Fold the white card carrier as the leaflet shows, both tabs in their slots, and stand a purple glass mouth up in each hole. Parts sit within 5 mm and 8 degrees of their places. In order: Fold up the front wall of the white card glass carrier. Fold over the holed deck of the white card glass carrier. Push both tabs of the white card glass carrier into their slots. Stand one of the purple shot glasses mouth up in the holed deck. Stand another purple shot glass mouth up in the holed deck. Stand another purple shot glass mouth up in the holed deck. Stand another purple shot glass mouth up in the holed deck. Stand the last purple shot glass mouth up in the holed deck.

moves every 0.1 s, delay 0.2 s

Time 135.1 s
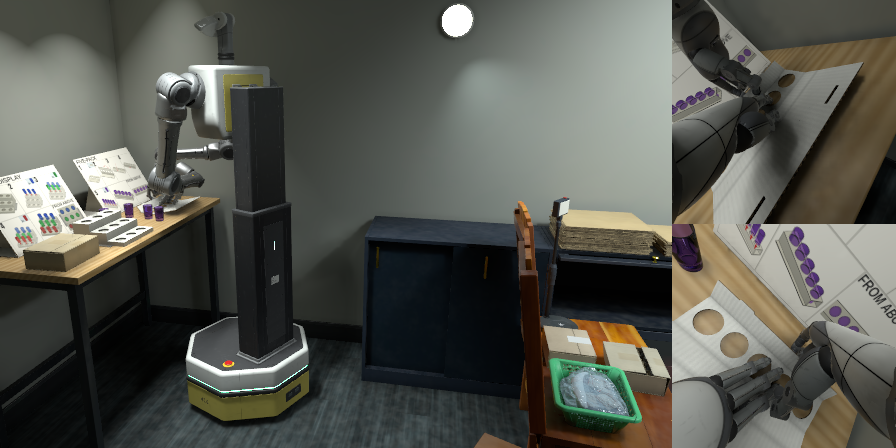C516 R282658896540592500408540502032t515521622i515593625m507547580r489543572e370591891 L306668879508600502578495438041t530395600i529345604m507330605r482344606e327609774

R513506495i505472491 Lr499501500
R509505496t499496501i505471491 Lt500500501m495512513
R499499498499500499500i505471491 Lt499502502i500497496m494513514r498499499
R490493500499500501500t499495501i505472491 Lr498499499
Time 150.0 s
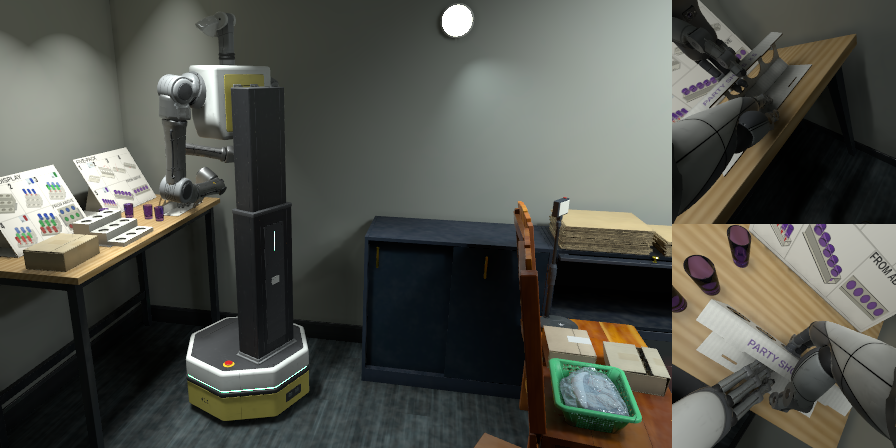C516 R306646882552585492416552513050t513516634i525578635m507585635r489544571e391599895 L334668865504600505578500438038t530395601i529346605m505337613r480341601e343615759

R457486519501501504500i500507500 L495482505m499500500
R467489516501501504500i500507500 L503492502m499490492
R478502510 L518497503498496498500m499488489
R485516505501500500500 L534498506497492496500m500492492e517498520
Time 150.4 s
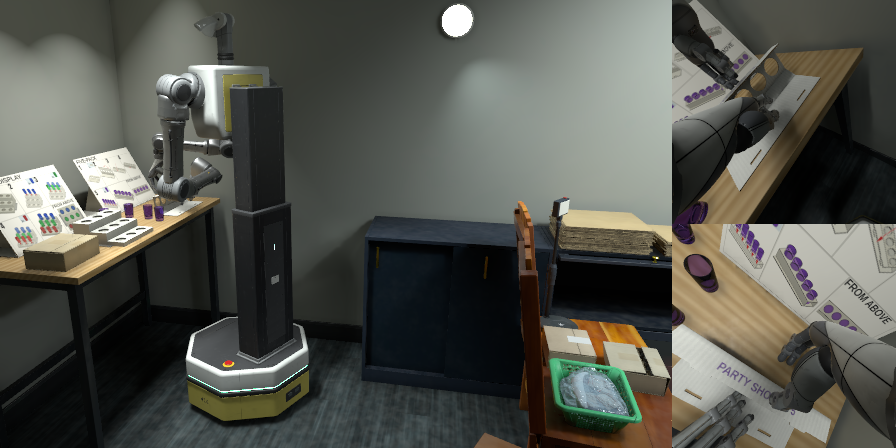C516 R286642890551585492416552513052t513516634i526582635m507585635r489544571e371589895 L330660868508600502578495437032t530395601i529345605m505348623r481344605e340614763

R491523502500500499500 L540499508496490495500m500494493e509496525
R493520501500500499500 L535499508496492496500m500496495e501495524
R496513500 L520499504498495497500m500497497e498497516
L507499501
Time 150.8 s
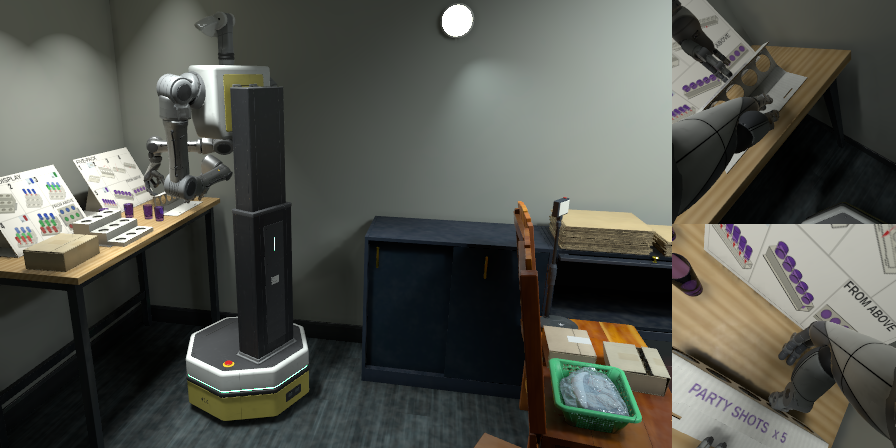C516 R280648892552585491416553513053t513516634i526585635m507585635r489544571e363585892 L344660871514599500584488447038t530395601i529345605m504336612r481344605e345614769

L501499499
hold
hold
hold
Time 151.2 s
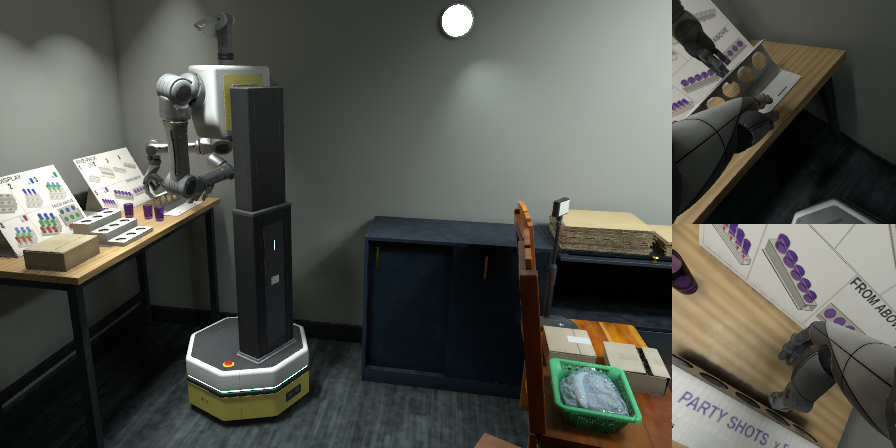C516 R279651892552585492416553513053t513516634i526585635m507585635r489544571e361584891 L347659872516599499585486449039t530395601i529345605m504334610r481344605e344613773

R506499500500501500500 L500511498500501500500e490499501
R511498500500502500500 L501520497500502500500e483498501
R510498500 L503521497e487498501
R506498499500501501500 L505516498
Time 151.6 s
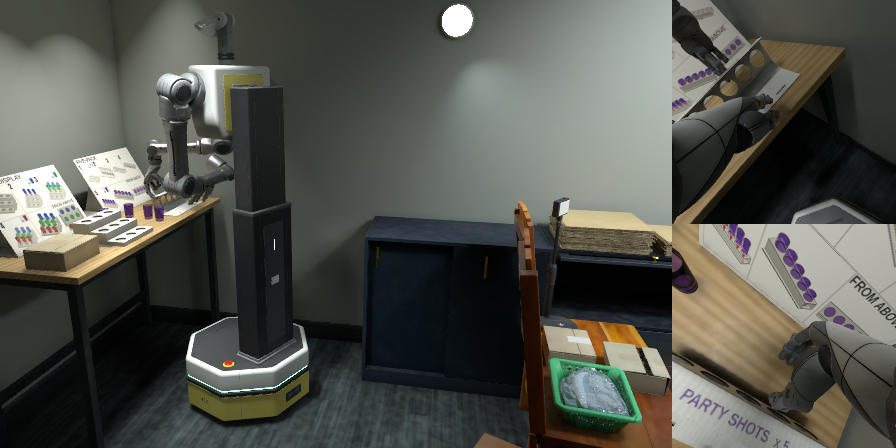C516 R280650892552585491416553514053t513516634i526585635m507585635r489544571e362585891 L347663872515599498585486448039t530395601i529345604m504334610r481344605e343613773

R512496497501500503500 L504510498m501502502
R522495495501500506500 L501507498
R529497494501500508500
R530500494502500508500 L501504499r499502503
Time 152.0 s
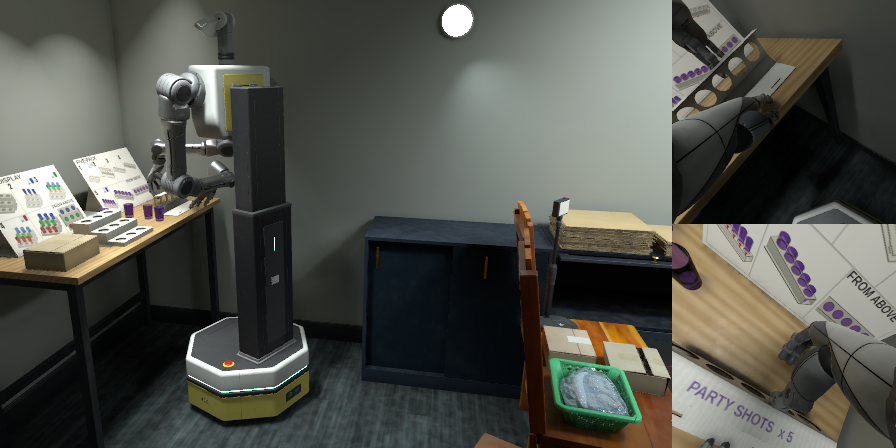C516 R285649892549587492415550515052t513517634i526585635m507585635r489544571e368588893 L348667871513599500585489448042t530395601i529345604m504329604r481342603e341612773

R529505494502500509500 Lm501506507r499503503
R527509494501500509500t499497500 Lm501506508r499503504
R523512495501500508500 Lm501507508r499503503
R518512496501500507500 Lm501507509r499504504
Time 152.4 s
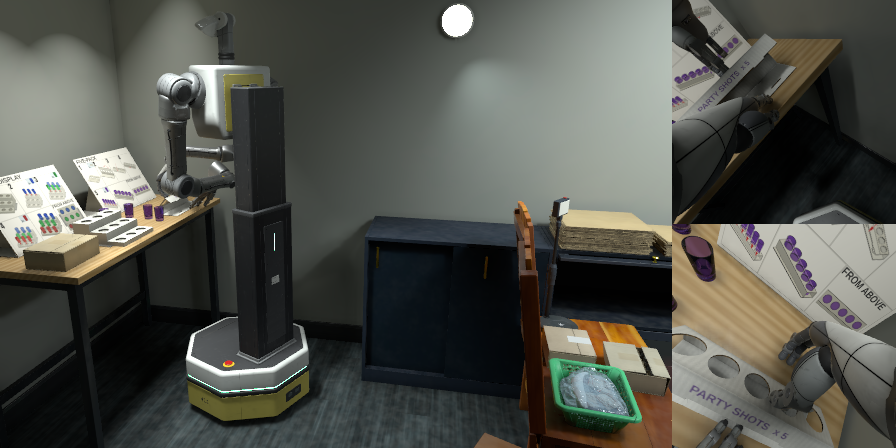C516 R296650890537593494409537516051t513518634i526585635m507585635r489544571e386597895 L348667872512599500585490448042t530395601i529345604m504330604r481342603e341612773

R511509497501500505500t499497500 Lm501509511r499503503
Rt499497501 Lm501511513r499504504
Rt499496501
Lm502512513r499504504
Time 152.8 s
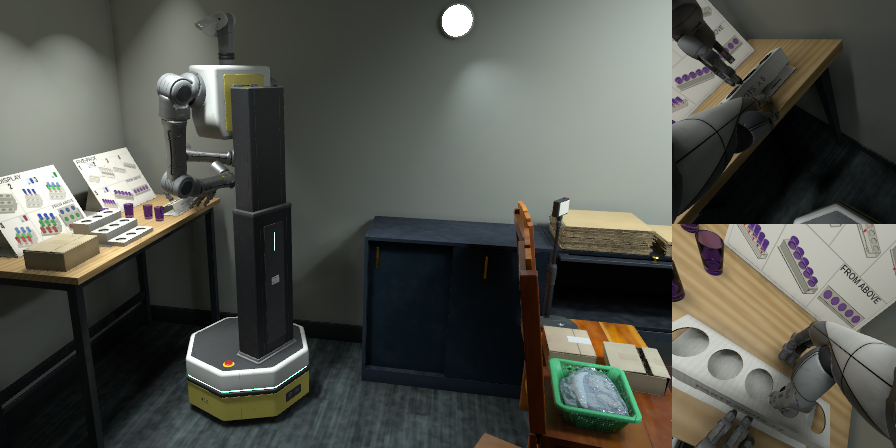C516 R301653889528596495406529517052t513517634i526585635m507585635r489544571e398601894 L348667872512599500585490448041t530395601i529345604m504330605r481343604e340612773

Lm502512513r499504505
Lm502513514r499504505
Lm502513514
R503504499 Lm502514515r499503503
R504507499 Lm502514515
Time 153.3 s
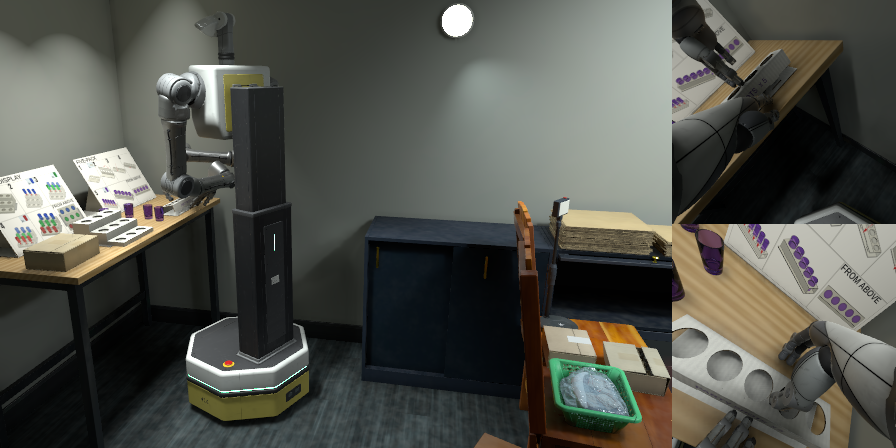C516 R301653889528596495406529517053t513516634i526585635m507585635r489544571e398601894 L348667872511599501585491448041t530395601i529345604m504332607r481344606e340612773

R504507499e503500502 Lm502515515
Lm502514514r499502502
Rt500500499 Lm502515515
Lm502516515r499501502
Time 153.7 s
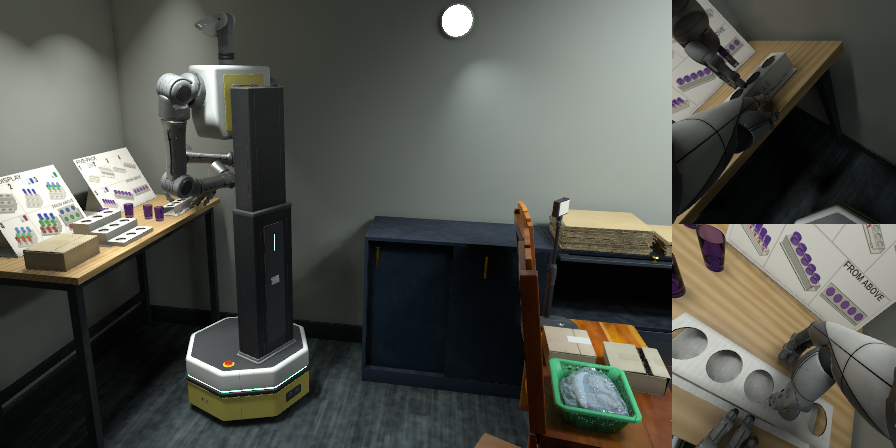C516 R302655888529596495406529517055t513514634i526585635m507585635r489544571e399602894 L348667872511599501585491448040t530395601i529345604m504332608r481345606e340612773

Lm502516516
Rt500501500
Lm502517516r499501501
R499502500t500502500 Lm502517517r499500499
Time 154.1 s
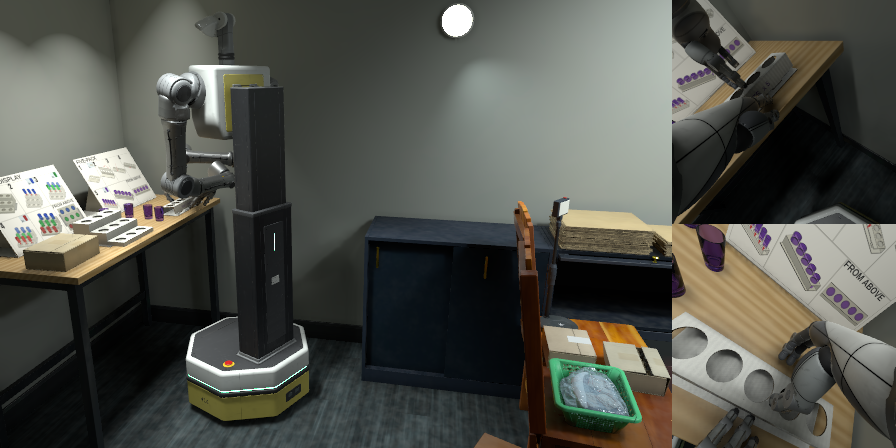C516 R302655888529596495406529517055t513514633i526585635m507585635r489544571e399601895 L348667872511599501585491448040t530395601i529345604m504332608r481344607e340612773

R497502501 Lm502518517r499499499
L502505498497501495500r499500500
R499502500t501504501 Lm502519517
Rt501505501 Lm502519518r501500500
Rt501506501 Lr501501501
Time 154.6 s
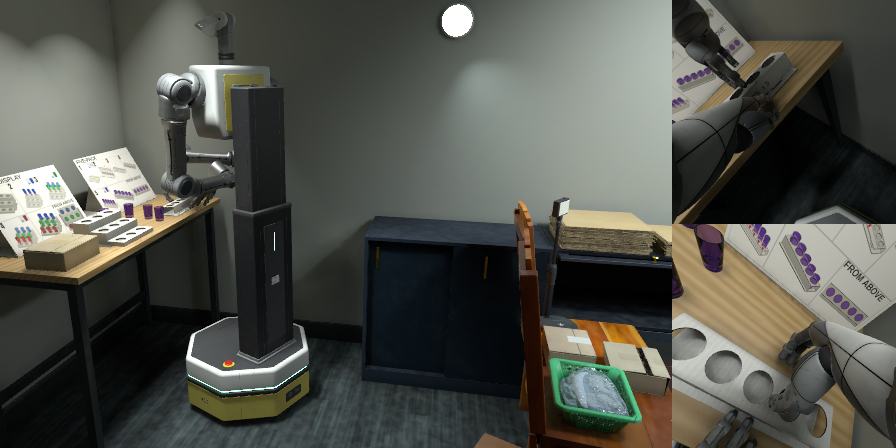C516 R301655889529596495406529517056t512513634i526585635m507585635r489544571e398601895 L348667872511599501585491448040t530395601i529345604m505333608r480343605e340612773

Rt501507500 Lm502519518r501500500
Rt501507500
Rt501508499 Lm502520518r500500499
hold
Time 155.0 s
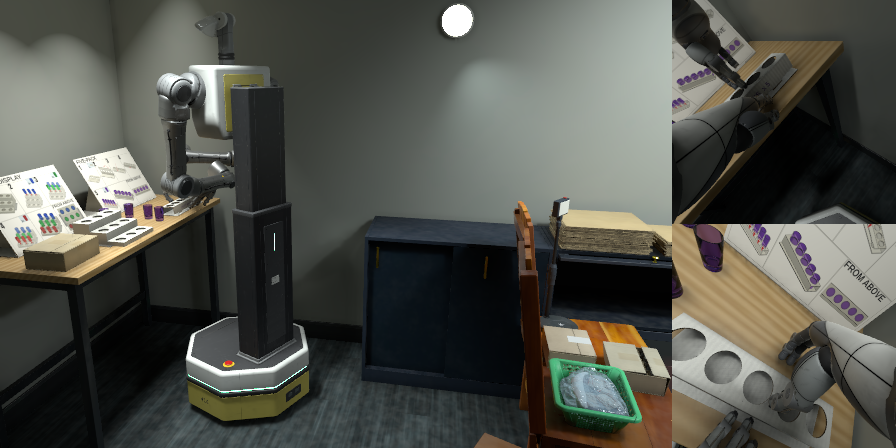C516 R301655889529596495406529517056t512513635i526585635m507585635r489544571e398601895 L348667872511599501585491448040t530395601i529345604m505333609r481344606e340612773

Rt501508499
Lm502520518
Rt501507500
L503506497m502521518
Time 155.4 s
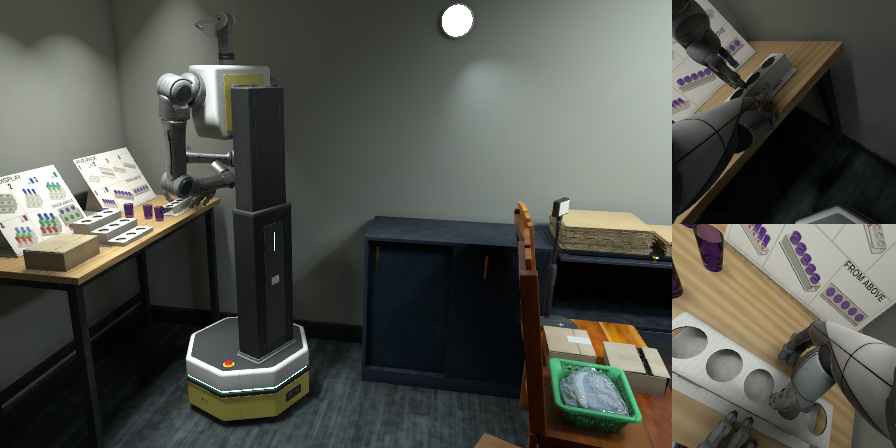C516 R301655889529596495406529517054t513515634i526585635m507585635r489544571e398601895 L348667872511599501585491448040t530395601i529345604m505333609r481344605e340612773

Lm502521519
hold
R500502500
Lm502522519
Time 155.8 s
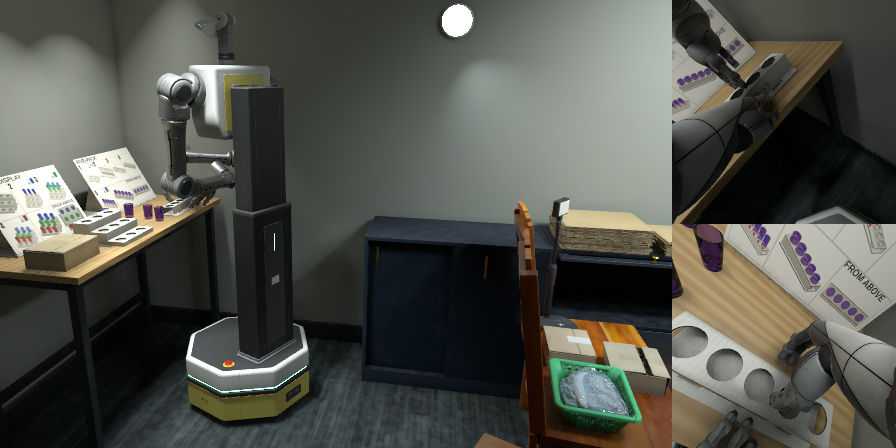C516 R301655889529596495406529517053t513516634i526585635m507585635r489544571e398601895 L348667872511599501585491448040t530395601i529345604m505333609r481344605e340612773

hold
R500502499 Lm502522520
hold
Rt501506499 Lm502522520
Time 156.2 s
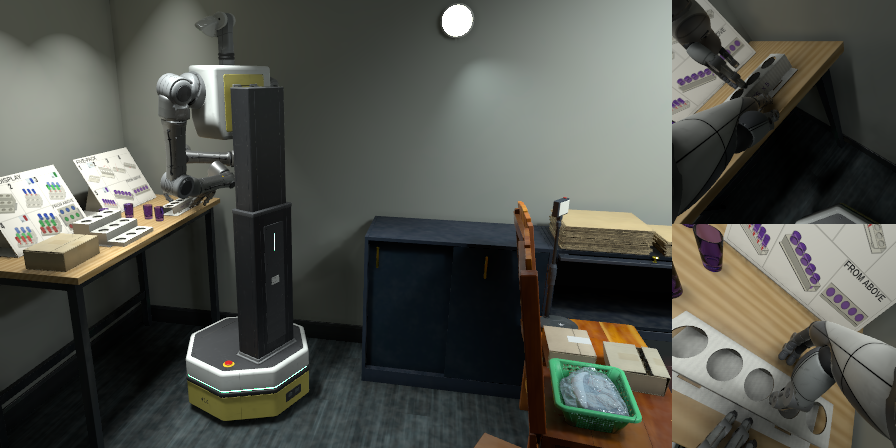C516 R301655889529596495406529517053t513516634i526585635m507585635r489544571e398601895 L348667872511599501585491448040t530395601i529345604m505334609r481344605e340612773

hold
Lm502523520
hold
Lm501523520
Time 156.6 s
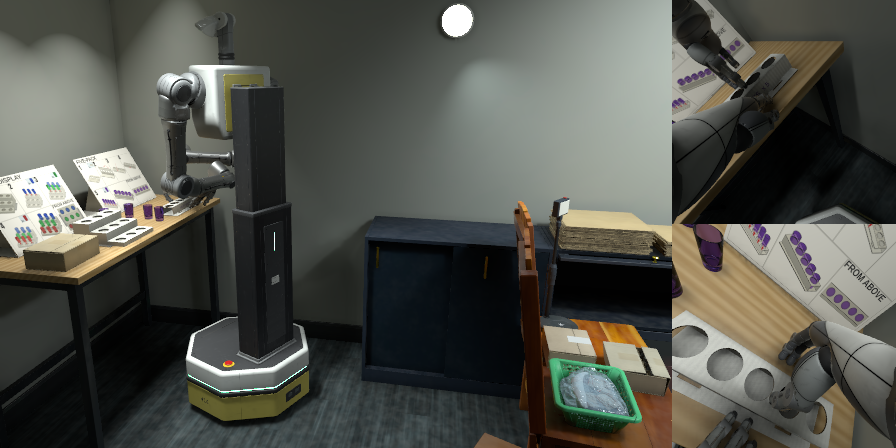C516 R301655889529596495406529517053t513516634i526585635m507585635r489544571e398601895 L348667872511599501585491448040t530395601i529345604m505333609r481344605e340612773

R502501499
R505501498 Lm501523520
R506501498t501505500 Lm501524520
hold
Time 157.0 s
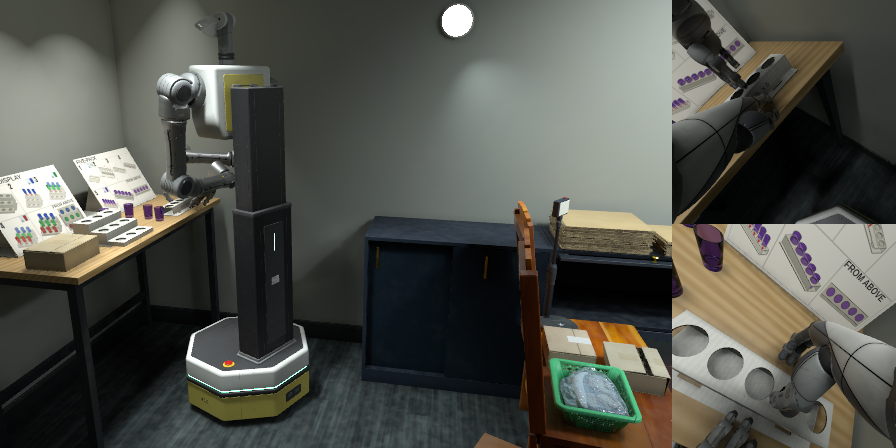C516 R301655889529596495406529517051t513518634i526585635m507585635r489544571e398601895 L348667872511599501585491448040t530395601i529345604m505334609r481344605e340612773

Rt500501500
Rt500500501 Lm502523519
Rt500499500
Rt500498500
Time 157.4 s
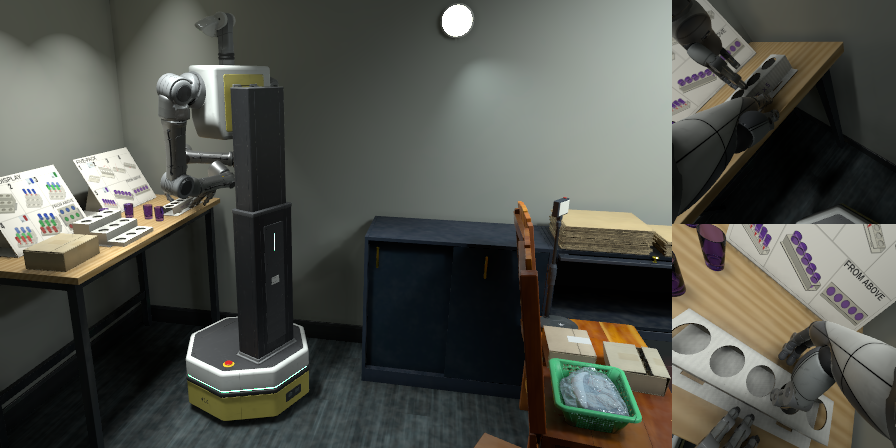C516 R302655889529596495406529517049t514520634i526585635m507585635r489544571e399601895 L348667872511599501585492448039t530395601i529345604m505335610r481344605e340612773

Rt500498500
R501501499t499497500
R501499499t499497501
R503499499t499497501
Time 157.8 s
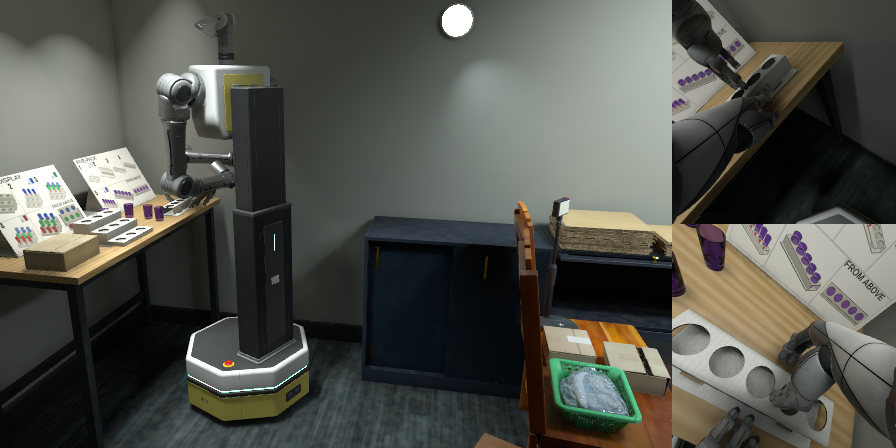C516 R302655889529596495406529517050t513519634i526585635m507585635r489544571e399601895 L348667872511599501585492448039t530395601i529345604m505335610r481344605e340612773

R506500499t499497500
R507501498 Lm501522519
Rt499496500
Lm501521518
